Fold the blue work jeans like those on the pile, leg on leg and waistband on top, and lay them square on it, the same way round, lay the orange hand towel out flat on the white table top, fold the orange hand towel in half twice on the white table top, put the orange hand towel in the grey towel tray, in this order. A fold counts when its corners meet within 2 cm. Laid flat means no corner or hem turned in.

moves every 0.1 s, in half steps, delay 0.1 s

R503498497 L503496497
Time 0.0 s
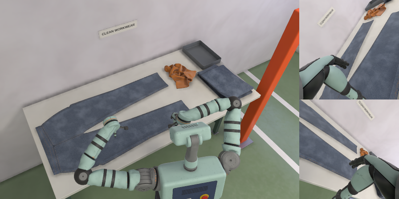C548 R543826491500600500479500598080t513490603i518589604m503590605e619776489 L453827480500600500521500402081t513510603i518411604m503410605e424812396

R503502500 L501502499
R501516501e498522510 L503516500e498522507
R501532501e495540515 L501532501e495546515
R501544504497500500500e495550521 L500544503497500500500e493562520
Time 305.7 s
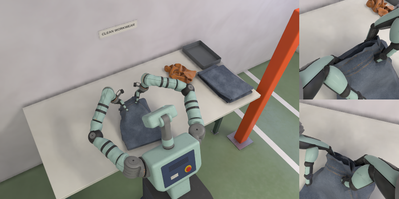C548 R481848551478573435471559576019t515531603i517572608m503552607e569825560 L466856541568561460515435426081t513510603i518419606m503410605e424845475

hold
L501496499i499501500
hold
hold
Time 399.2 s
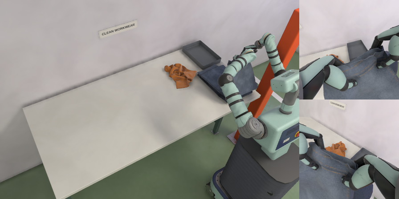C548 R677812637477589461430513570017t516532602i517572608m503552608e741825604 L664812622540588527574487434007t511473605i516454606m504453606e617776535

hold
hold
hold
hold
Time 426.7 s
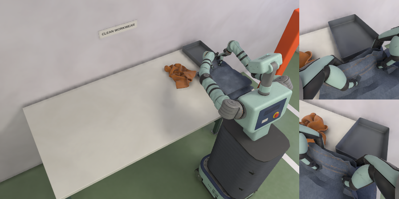C548 R648867679483581444452543577016t516533602i517572608m503552607e712845631 L631867667560580496552457426007t514474605i517454606m504454605e600817578

R497492503506500503500 L499494501506500503500t499501499i501493499m500492500
R496492501506500503500 L497494503507500505500t499498499i500497499m500496500
R496490501507500505500 L496492501507500505500t499503499i500493499m500492500
R496490501507500505500 L497492500507500505500t499501499i500495499
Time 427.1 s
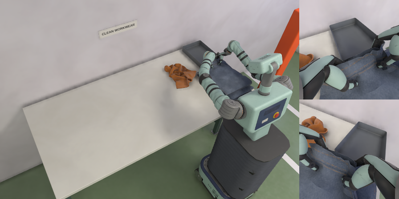C548 R647866680481583448451538578016t516533602i517572608m503552607e712845631 L630866669558582499553462424016t513475605i518447605m503448605e599816578

R496492501508500503500 L497492500507500505500t499505499i500492499m500491499
R496494501507500505500e493506495 L497492500507500505500t499505500m500496500
R497494503507500505500t498502500i500501500m501494497 L496492501507500505500t499508500i499493500m500497500e501492501
R496492501507500505500t497491502i500495499m501505498 L496492501507500505500t499508500i499493501m500497501
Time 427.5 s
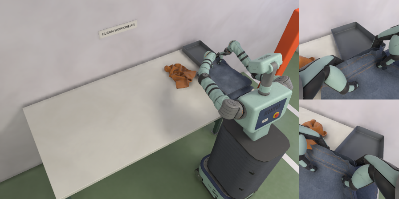C548 R646865681478585452450532580016t516533602i517572608m503551607e712846630 L630865670555584503554468422028t512479604i518439604m503439605e598816577

R496490501507500505500t496483502i500494498m501510498 L497492500507500505500t500506500i500494500m500497500
R496492501507500505500t496483502i500493497m501512498 L497492500506500503500i500497500m500496500
R499492501507500502500t497483501i500499498m500513499 L496492501506500503500i500500501m500497500
R499492501507500502500t499496501i500496499m500504500 L496492501507500505500t501502501i500500501m500496500
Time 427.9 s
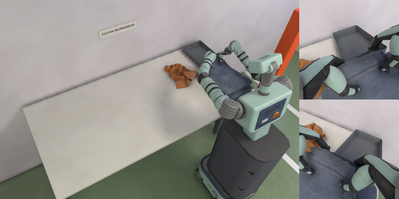C548 R645864683475587456449526582031t513519604i517566606m504560605e712847630 L629864671552585507555473421040t512487604i517432604m503436605e597814577

R496494501507500505500t500497500i500502500m500503500 L497492500507500505500t501503501i500499501m500496500
R496494501507500505500m500501500 L497494500507500505500t501503500
R497494500507500505500t500494500i500507500m500505500 L497496500507500505500t500504500i500497500m500496500
R497496500507500505500t500498500i500502500m500501500 L497496500507500505500i500498500m500498500
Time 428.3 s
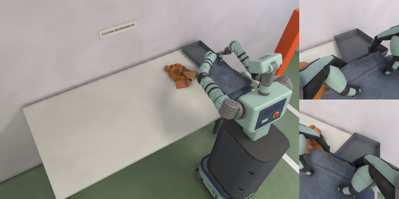C548 R645863684473588461448521583041t512513605i517566606m504567605e713848629 L628863672549586512556479420046t513490605i517431606m503431605e596813577

R496496501507502505500t500494500i500506500m500505500 L496496501507500505500t500505500i500496500m500496500
R496498501507502505500t500498500i500502500m500502500 L496498501506500503500t500502500i500498500m500498500
R496498501506500503500t500493500i500507500m500507500 L497498500506500503500t500505500i500495500m500495500
R497498503506500503500t500497500i500503500m500503500 L497498500507500505500t500503500i500497500m500497500
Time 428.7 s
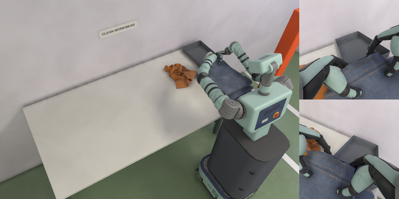C548 R644863685470589465448515584050t512508605i517571606m503570605e714850628 L627863673546587515556484419053t512494605i517428606m503428605e596813577

R496498501507500505500t500493500i500507500m500507500 L497498500507500505500t500506500i500494500m500494500
R497498500507500505500 L497498500507500505500
L499498499
hold
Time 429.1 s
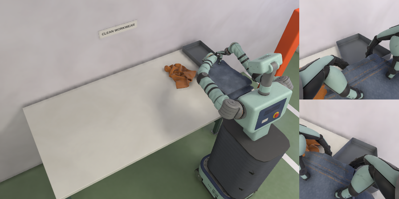C548 R643864686467589470448509585064t512501605i517578606m503578605e714851628 L626864675543588520557491418065t513499605i517422606m503422605e595813576

hold
hold
hold
hold
R499498499
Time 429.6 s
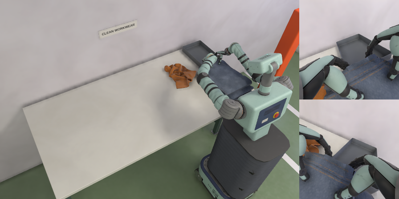C548 R643864686467589470448509585067t512500605i517579606m503579605e714851628 L626864675543588520557491418067t512500605i517421606m503421605e595814576

hold
hold
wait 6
R497490500503500500500 L496490498501500501500
R494482505506500500500 L493484501503500503500
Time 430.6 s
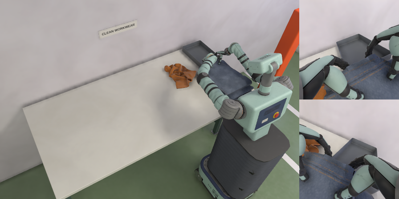C548 R643864686467589470448509585067t512500605i517579606m503579605e714851628 L626864675543588520557491418067t512500605i517421606m503421605e595814576

R493476507507500502500 L489476499505500506500
R494470505508500500500t500501500i500499500m500498500 L485470498505500509500t500498500i500501500m500502500
R497464503510498496500i500501500m500499500 L485464492501500510500t500497500m500501500
R499460499512498492500t501507500i500497500m500497500 L482460486496500514500t500492501i500504501m500503500
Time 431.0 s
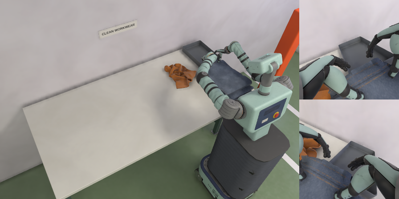C548 R641860689466591474448504585066t512500605i517579606m503579605e713849629 L624860676539589523557496418067t512500605i517421606m503421605e594811576

R502458496512498489500t500503500 L478458482494500517500t500498500i500503500
R503460497510498488500t500503500m500496500 L476460479492500515500t500497500i500501500
R502464496510498488500t500502500i500497500 L476466476492500515500t500502499i500498499m500502500
R502470496510498488500t500503500m500495500 L476470476491500517500t500498500i500502500m500505500
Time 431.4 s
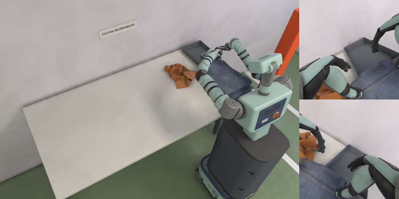C548 R642851689474595482446501584059t513504605i517576606m503576605e712845631 L619851673529594519557499418059t513496605i517424606m503424605e591805575

R503472494509496489500t500503500i500497500 L477472472489500518500t500497500i500503500
R508476490509496489500t500503500i500497500m500495500 L480476466488500516500t500496500i500504500m500505500e495470494
R508480488509496489500t500503500 L485480465488500514500t500496500i500503500m500504500
R506484489505498490500t500503500i500497500m500497500 L489484467491500511500t500496500i500503500m500504500
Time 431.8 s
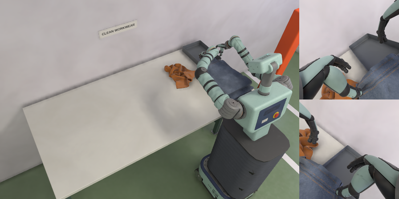C548 R643846689483598489444500583052t513507605i517573606m503571605e712842633 L613846667516598512558500418053t513493605i517426606m503429605e589798573

R505488490505498493500t500503500 L491488473494500508500i500503500
R503492492503498494500i500497500 L494492481495500507500i500503500
R502494493t500500499i500501500 L498494489i500504500
Rt500505500i500498500m500498500 L499496493499500501500t500496500i500502500m500502500
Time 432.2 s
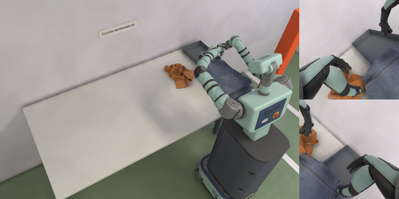C548 R644844687488599492443500582046t513510605i517570606m504568605e712841633 L611844661509599507558500418046t513490605i517430606m503432605e587794571

Rt500501500m500499500 Lt500499500m501500500
Rt500504500i500499500m500499500 Li500501500m500499500
Rt500499500i500499500m500501500 Lm500499500
hold
L501496499
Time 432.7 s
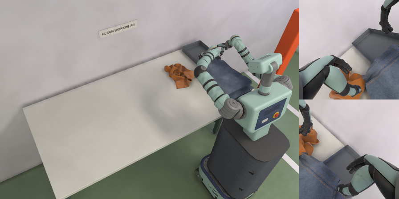C548 R644844687489599492443500582042t513513605i517569606m504567605e712841633 L611844661509599506558500418044t513488605i517432606m503432605e587794571

hold
hold
L500498497
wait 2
B497500500
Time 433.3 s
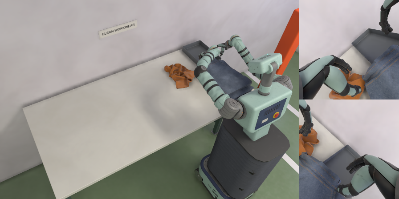C548 R644844687489599492443500582044t513512605i517568606m504568605e712841633 L611844661509599506558500418044t513489605i517433606m503432605e587794572

B488500500
B475500500
B463499500
B452499500
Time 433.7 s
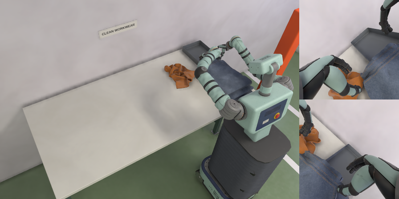C548 R646845683489599491443501582044t513512605i517568606m504568605e715841628 L613845658509599505558499418044t513489605i517433606m503432605e590794566

B445499501
B441499501
B439499500
B441500500
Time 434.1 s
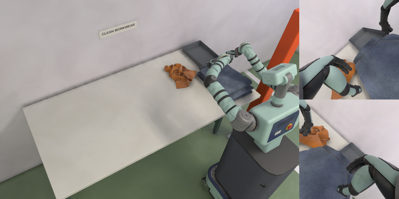C548 R660844661489599492443500582044t513512605i517568606m504568605e727841608 L627844635509599506558500418044t513489605i517433606m503432605e602794546

B446500500
B453499500
B463499500
B476500500
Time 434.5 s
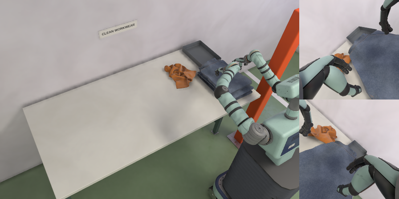C548 R672843640489599492443500582044t513512605i517568606m504568605e739840587 L639844614509599506558500418044t513489605i517433606m503432605e615794526

B489500500
hold
hold
hold
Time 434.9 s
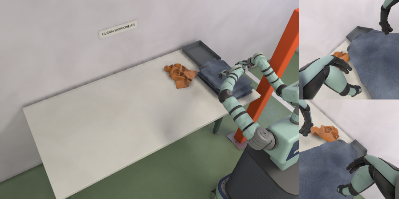C548 R675844635489599492443500582044t513512605i517568606m504568605e742840582 L642844609509599506558500418044t513489605i517433606m503432605e618795520

hold
hold
hold
hold
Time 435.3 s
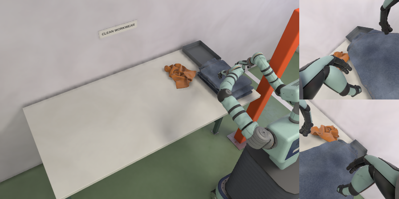C548 R675844635489599492443500582044t513512605i517568606m504568605e742841582 L642844609509599506558500418044t513489605i517433606m503432605e618794520

hold
hold
R508498490504500502500i500499500 L505498493504500502500
R515500484508502503500t500501500i500498500m500499500 L509500489507502505500t500499500i500501500m500501500
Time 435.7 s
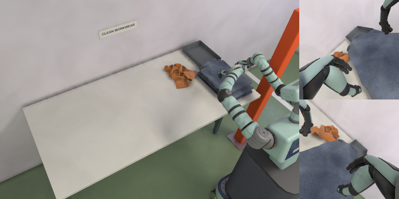C548 R675844636489599492443500582044t513512605i517568606m504568605e742841582 L642844610509599506558500418044t513489605i517433606m503432605e618794520

R521504481513502505500t500504500 L515504487510502508500
R527508479517502506500t500501500i500498500m500498500 L520508487515502511500
R532512473519502509500t500504500i500497500 L523512484518502514500t500495499i500503499m500502499
R535516471522504510500t500501500i501498500m500498500 L526516481519502515500t500498500i501502500m500502500
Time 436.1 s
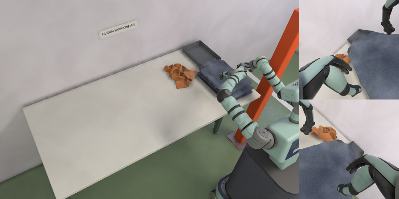C548 R679846632485599502444490582040t513514605i517566606m504567605e749848579 L645846608503599514556510418042t513488605i517433606m503433605e617794519

R537516472522504510500 L528518480519502515500t500496500i500503500m500502500
R535518473522504510500i500499500m500498500 L526518481519502515500t500499500i500501500
R532520476522504510500 L526518481521502514500t500497500i500502500
R532520479524502511500i500498500m500499500 L526520481521502514500t499500500i500501500m500502500
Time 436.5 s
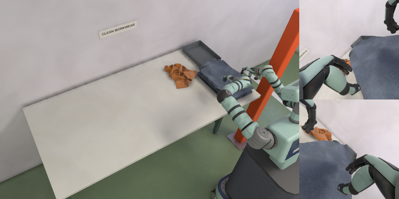C548 R687850627477595520448471580037t513515605i518564606m504565605e761859572 L650850605492595529553529420036t513484605i517436605m504435605e617795520

R534520480522502512500t500501500m500499500 L528520480522504515500t500501500
R535520482521502514500t500501500 L531520480523504514500t500501500i500501500m500502500
R533520483522502512500m500499500 L531520480522502512500e521528514
R529522484522502512500t500502500i500499500m500498500 L528524480521502514500e523532514
